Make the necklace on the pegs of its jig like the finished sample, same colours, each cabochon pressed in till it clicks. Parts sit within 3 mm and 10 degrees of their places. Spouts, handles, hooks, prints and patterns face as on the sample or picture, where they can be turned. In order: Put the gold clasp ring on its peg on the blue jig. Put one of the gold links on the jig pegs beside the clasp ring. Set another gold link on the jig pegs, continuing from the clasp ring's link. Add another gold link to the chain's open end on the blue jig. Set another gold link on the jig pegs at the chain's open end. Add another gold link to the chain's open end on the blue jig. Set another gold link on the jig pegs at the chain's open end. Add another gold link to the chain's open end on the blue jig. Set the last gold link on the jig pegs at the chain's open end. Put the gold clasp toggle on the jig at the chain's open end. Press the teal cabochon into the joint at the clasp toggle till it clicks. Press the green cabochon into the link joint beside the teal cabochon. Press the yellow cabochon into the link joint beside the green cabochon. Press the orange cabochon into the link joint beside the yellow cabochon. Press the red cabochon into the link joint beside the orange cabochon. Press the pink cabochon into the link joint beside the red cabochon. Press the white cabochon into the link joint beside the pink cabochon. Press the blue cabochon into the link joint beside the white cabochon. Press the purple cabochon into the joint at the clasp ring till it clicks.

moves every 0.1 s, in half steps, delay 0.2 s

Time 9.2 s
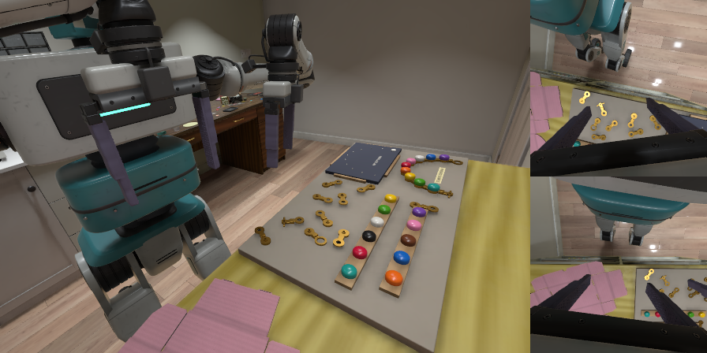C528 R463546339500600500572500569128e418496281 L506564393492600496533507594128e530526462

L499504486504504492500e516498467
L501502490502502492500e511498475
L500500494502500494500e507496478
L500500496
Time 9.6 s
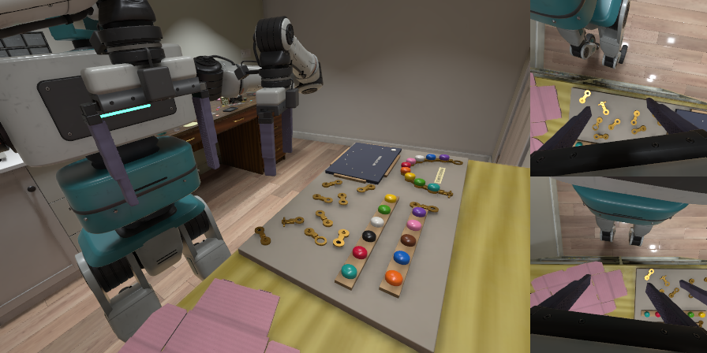C528 R463546339500600500572500569128e418496282 L505565390498600499535501594128e534526454

L500500498
hold
hold
R494500496 L500500498500496500460
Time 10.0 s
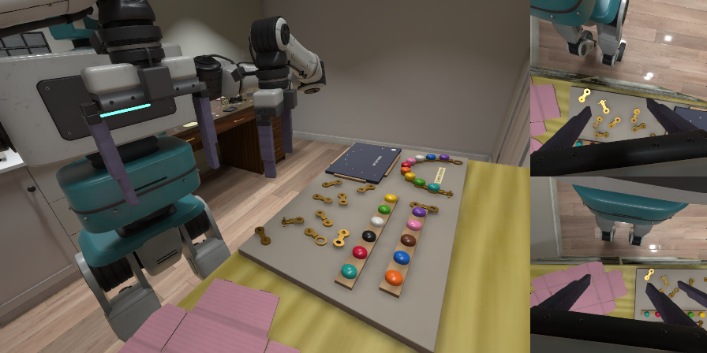C528 R463546339500600500572500569128e418496281 L505565389500600500535500594128e534526452

R487500487e479488491 L502500492500486500460e502490498
R466500468e449482477 L507500482500464500460e502478494
R447498449e428494462 L511498475500440500500e507478486
R430500432e400492456 L514498467500422500460e509486477
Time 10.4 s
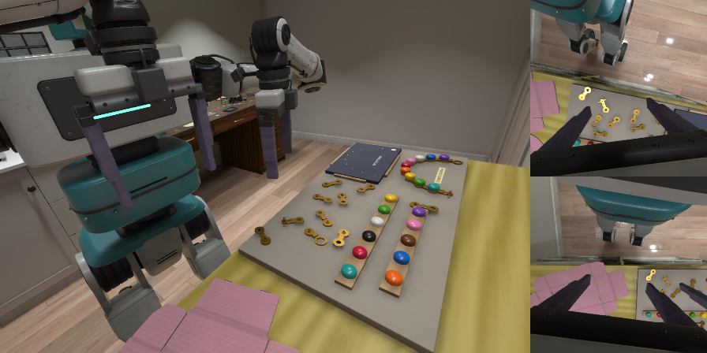C528 R459546336500600500572500569128e412494279 L506565387500600500522500598120e535523452

R422500425e386494459 L516500463500412500460e510484473
R428500432e396510468 L516500463500410498460e508488470
R439500442e415518479 L518500461498408498462e506496468
R460500462 L518500461498406500500e506496468
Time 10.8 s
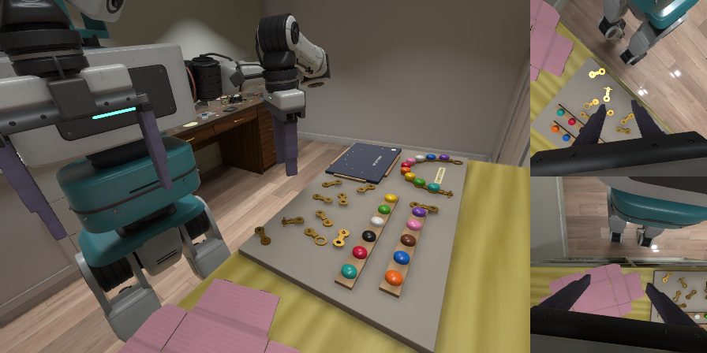C528 R443546320501600500572499569128e389494270 L509565379500600501459500591039e537520445

R481500481 L518502461498408500500e506484472
R494500494 L516510461500408500500e506484472
L518518461500406500500
L518536461498406500500
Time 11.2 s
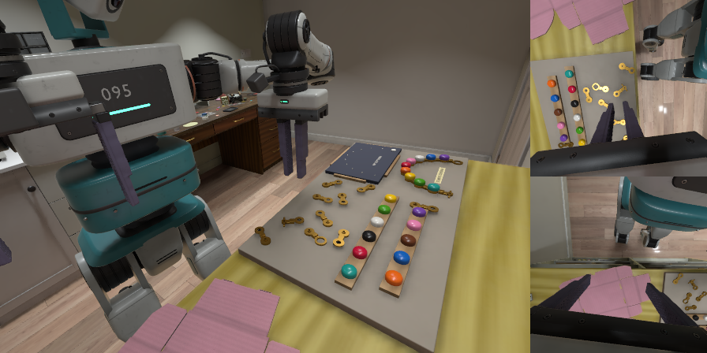C528 R437546315500600500572500569128e381496268 L513566371500600501409500542021e538518439

L516554463498408500500
R500500500 L516562465500414498500
L514564467500422498500
L509556477498444500500
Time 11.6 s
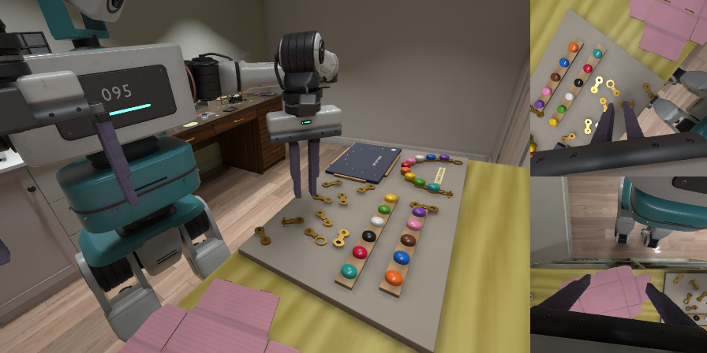C528 R437546315500600500572500569128e381496268 L517577362500600501403500474021e539522433

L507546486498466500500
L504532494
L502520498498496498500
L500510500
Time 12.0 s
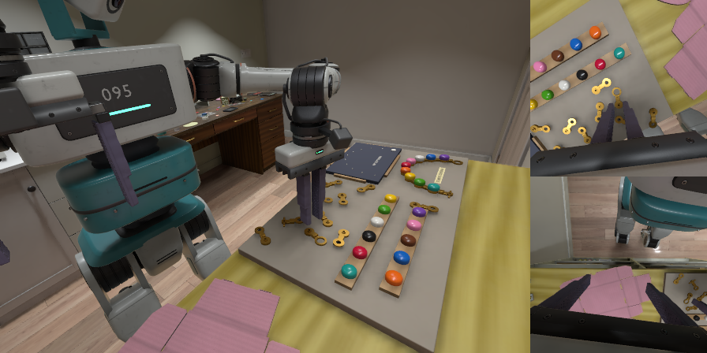C528 R437546315500600500572500569128e381496268 L519587359500600500415500447021e539527431

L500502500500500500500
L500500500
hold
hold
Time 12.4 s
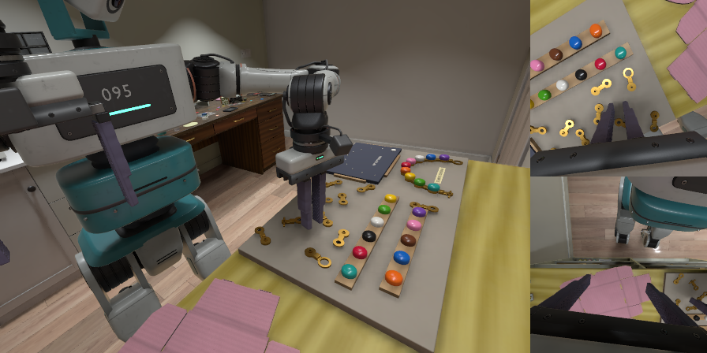C528 R437546315500600500572500569128e381496268 L519588359500600500416500446021e539527431

L498500492
L497500482500498500500
L496500470500496500500
L496500464500496500500
L498500474
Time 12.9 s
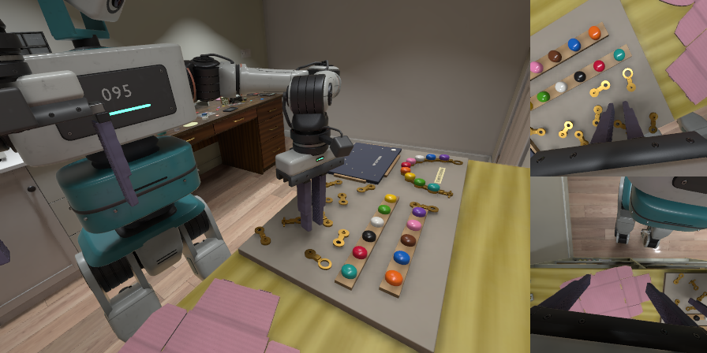C528 R437546315500600500572500569128e381496268 L519588356500600500416500446021e539528427

hold
L500500498
hold
hold
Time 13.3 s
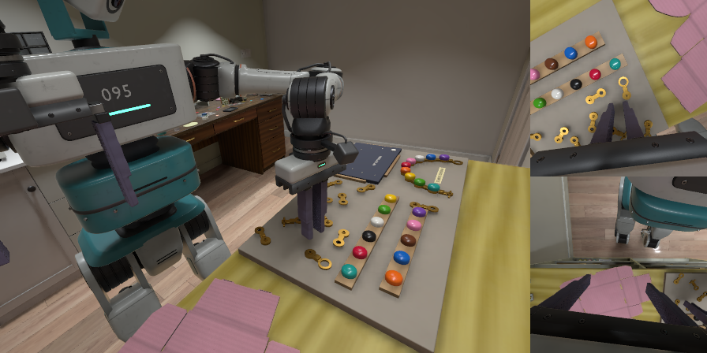C528 R437546315500600500572500569128e381496268 L518588351500600500417500445021e539528424

hold
L499500490500496500500
L497500478500492500500e499492476
L496500464500488500500e498494464
L494500458500488500500
L498502470500492500500
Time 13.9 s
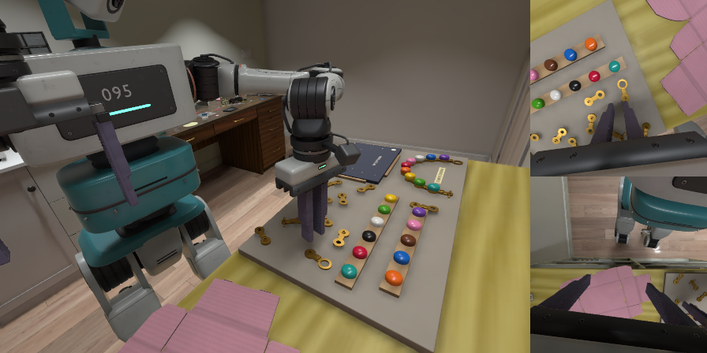C528 R437546315500600500572500569128e381496268 L518589348500600500419500441021e538527419

L499502488
L500500498
hold
hold
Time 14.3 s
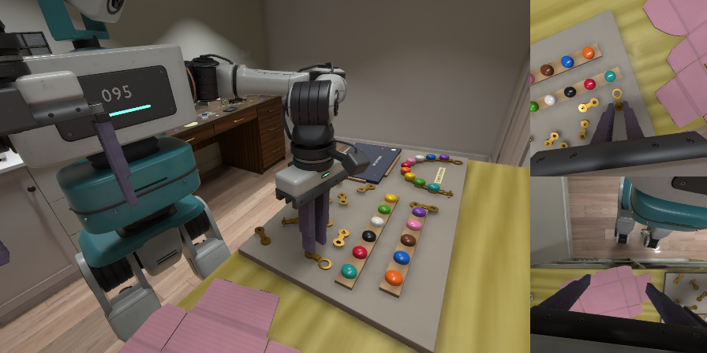C528 R437546315500600500572500569128e381496268 L517589343500600500422500437021e538528415

L500514500
L500526500500498500500
L500530498
L500524498
L500516500
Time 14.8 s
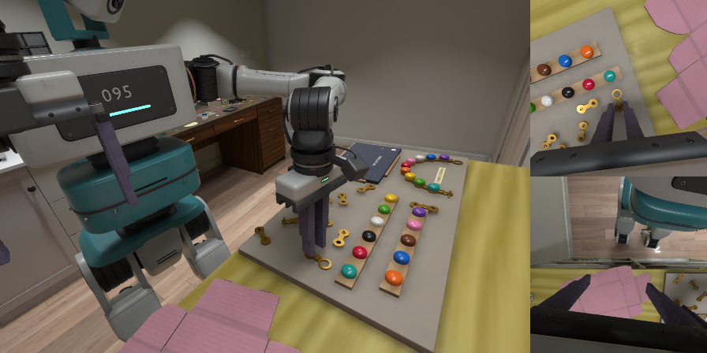C528 R437546315500600500572500569128e381496268 L517592343500600500423500436021e538529415

L500510500
L500508500
L500506500
hold
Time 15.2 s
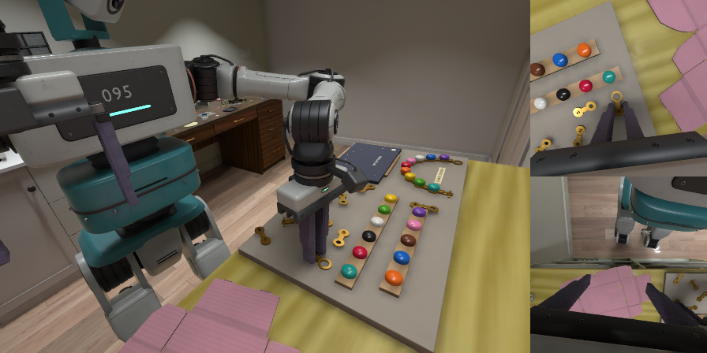C528 R437546315500600500572500569128e381496268 L517596342500600500423500436021e537531415

hold
L500502500
L500500500500500500479
hold
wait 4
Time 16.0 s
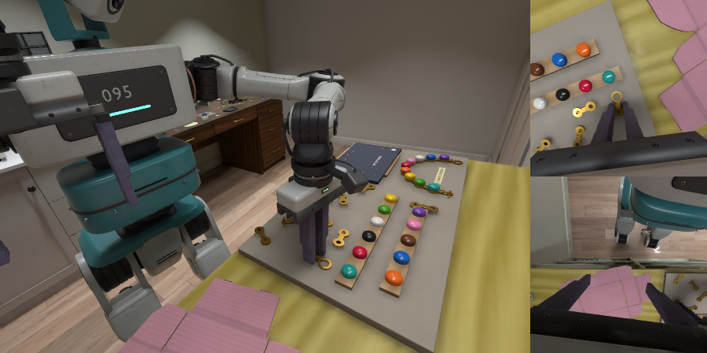C528 R437546315500600500572500569128e381496268 L517596342500600500423500437011e537531415

L500498500
L500488500
L500476500
L502466500
L504460504
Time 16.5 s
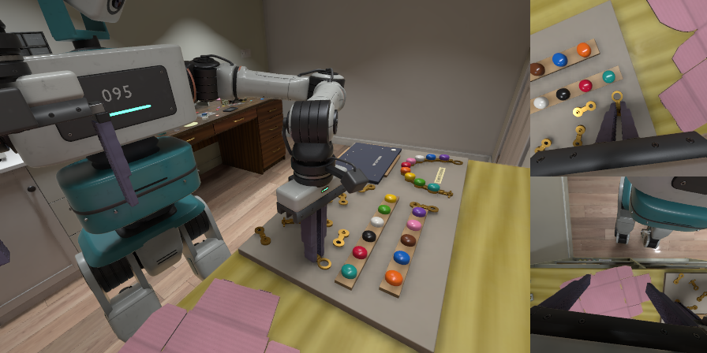C528 R437546315500600500572500569128e381496268 L517594342500600500423500436010e537530415

L511466517
L524476533500498500500
L543488559500496500500
L559496582500496500500
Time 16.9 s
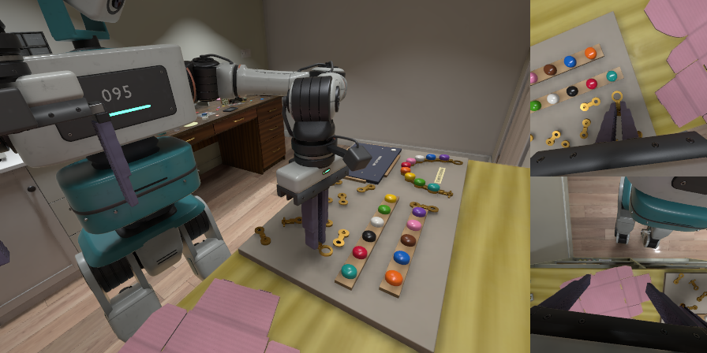C528 R437546315500600500572500569128e381496268 L519586345500600500423500436010e538526419

L572500600500494500500
L580502611502494500500
L581500615502494500500
L583500615502494500500
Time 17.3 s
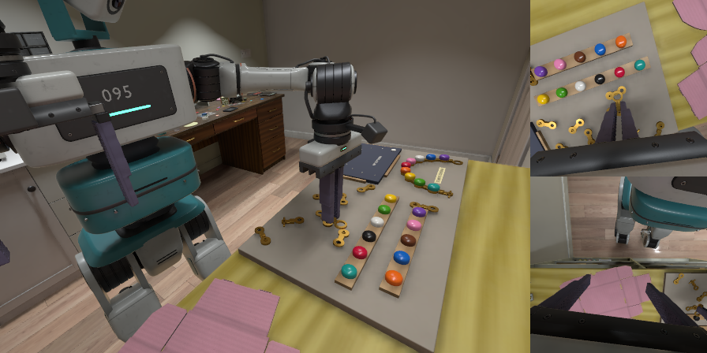C528 R437546315500600500572500569128e381496268 L533585364500600499426500433010e537525443

L583500615502494500500
L583500615500492500500
L583500615500492498500
L583500615502494498500
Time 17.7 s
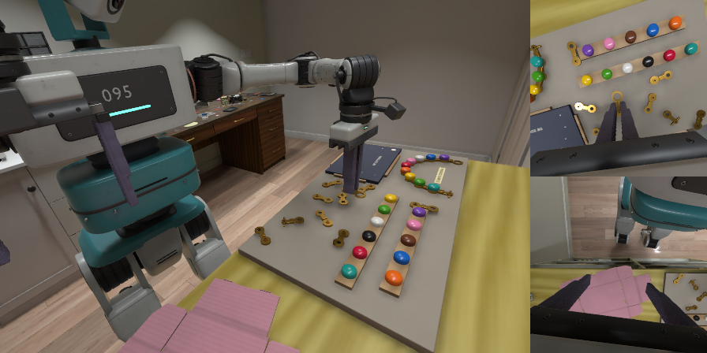C528 R437546315500600500572500569128e381496268 L551585390499600500429499430010e529521464

L583500615502494498500
L584500613500494498500
L583500615500494498500
L583500615502494500500
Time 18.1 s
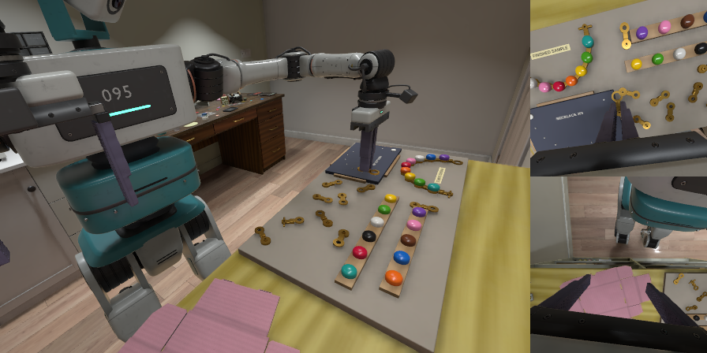C528 R437546315500600500572500569128e381496268 L570585415500600499433499426010e522518475

L584500613502494500500
L580502609502494498500
L572504598502494498500
L561506584502496498500
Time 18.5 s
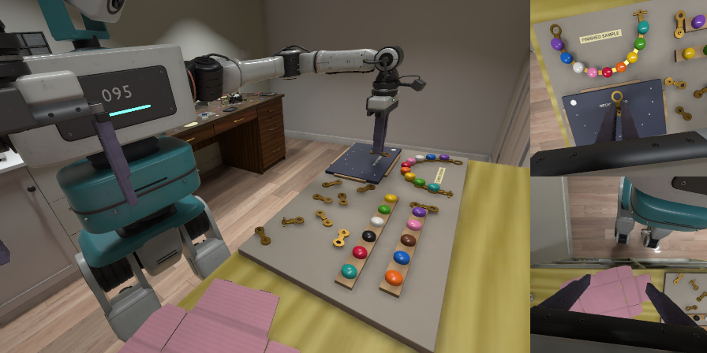C528 R437546315500600500572500569128e381496268 L588585441499600499436499423010e522518475

L545512557502498498500
L528518534e513502485
L515518515502500498500e507498490
L506512502
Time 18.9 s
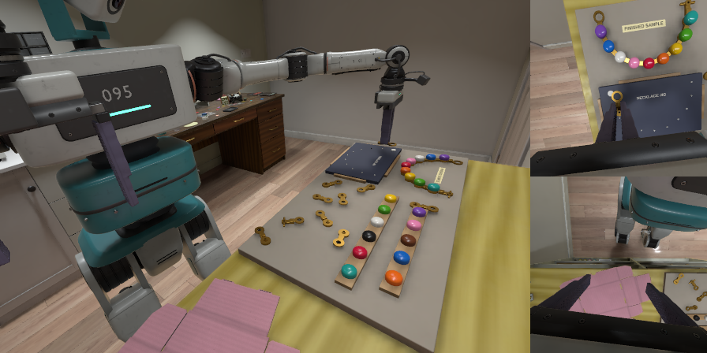C528 R437546315500600500572500569128e381496268 L600587457499600499439499421010e526519470

L500508498
L500504498
hold
hold
